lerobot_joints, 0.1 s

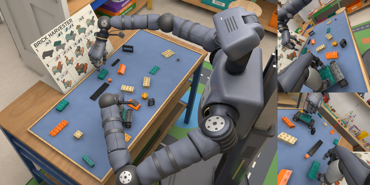R joints 80 33 -79 51 114 -74 -69, 654 -210 826, 0 0 -100, 15 99 0, 28, tips 15 17 125, 15 77 126, 6 44 74, -10 40 66, -22 39 59. L joints 66 37 -70 104 88 -65 -18, 468 39 814, -8 -1 -100, -17 98 1, 22, tips 15 -21 124, 15 -71 124, 6 -45 63, -11 -42 56, -22 -41 51. Torso joints 567. Base. Camera 191 772 1859, 17 -63 -76, -97 -25 0
{"right_j1.pos": 80.0, "right_j2.pos": 33.0, "right_j3.pos": -78.7, "right_j4.pos": 51.1, "right_j5.pos": 114.0, "right_j6.pos": -74.2, "right_j7.pos": -69.0, "right_grip.pos": 30, "right_thumb_x.pos": 15.1, "right_thumb_y.pos": 16.9, "right_thumb_z.pos": 124.7, "right_index_x.pos": 15.2, "right_index_y.pos": 76.9, "right_index_z.pos": 125.6, "right_middle_x.pos": 5.9, "right_middle_y.pos": 43.7, "right_middle_z.pos": 74.2, "right_ring_x.pos": -9.7, "right_ring_y.pos": 40.5, "right_ring_z.pos": 66.2, "right_little_x.pos": -21.5, "right_little_y.pos": 39.2, "right_little_z.pos": 59.2, "left_j1.pos": 65.8, "left_j2.pos": 37.1, "left_j3.pos": -70.3, "left_j4.pos": 104.0, "left_j5.pos": 88.2, "left_j6.pos": -65.2, "left_j7.pos": -18.4, "left_grip.pos": 23, "left_thumb_x.pos": 15.3, "left_thumb_y.pos": -20.9, "left_thumb_z.pos": 124.0, "left_index_x.pos": 15.2, "left_index_y.pos": -71.2, "left_index_z.pos": 124.5, "left_middle_x.pos": 6.1, "left_middle_y.pos": -44.5, "left_middle_z.pos": 63.3, "left_ring_x.pos": -10.5, "left_ring_y.pos": -42.5, "left_ring_z.pos": 56.4, "left_little_x.pos": -21.9, "left_little_y.pos": -41.4, "left_little_z.pos": 51.2, "t1.pos": 567.2, "forward.pos": 0.0, "left.pos": 0.0, "turn_left.pos": 0.0}

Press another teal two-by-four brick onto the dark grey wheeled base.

{"right_j1.pos": 80.2, "right_j2.pos": 32.4, "right_j3.pos": -78.7, "right_j4.pos": 49.9, "right_j5.pos": 114.1, "right_j6.pos": -74.6, "right_j7.pos": -69.4, "right_grip.pos": 30, "right_thumb_x.pos": 15.0, "right_thumb_y.pos": 16.9, "right_thumb_z.pos": 124.7, "right_index_x.pos": 15.1, "right_index_y.pos": 76.6, "right_index_z.pos": 125.6, "right_middle_x.pos": 5.7, "right_middle_y.pos": 43.8, "right_middle_z.pos": 74.1, "right_ring_x.pos": -9.7, "right_ring_y.pos": 40.5, "right_ring_z.pos": 66.3, "right_little_x.pos": -21.1, "right_little_y.pos": 39.4, "right_little_z.pos": 58.4, "left_j1.pos": 64.5, "left_j2.pos": 37.2, "left_j3.pos": -70.7, "left_j4.pos": 103.4, "left_j5.pos": 88.1, "left_j6.pos": -64.5, "left_j7.pos": -19.3, "left_grip.pos": 7, "left_thumb_x.pos": 16.1, "left_thumb_y.pos": -33.0, "left_thumb_z.pos": 122.4, "left_index_x.pos": 16.0, "left_index_y.pos": -63.2, "left_index_z.pos": 123.1, "left_middle_x.pos": 6.0, "left_middle_y.pos": -44.5, "left_middle_z.pos": 63.7, "left_ring_x.pos": -10.7, "left_ring_y.pos": -42.7, "left_ring_z.pos": 56.7, "left_little_x.pos": -21.5, "left_little_y.pos": -41.4, "left_little_z.pos": 51.0, "t1.pos": 565.7, "forward.pos": 0.0, "left.pos": 0.0, "turn_left.pos": 0.0}
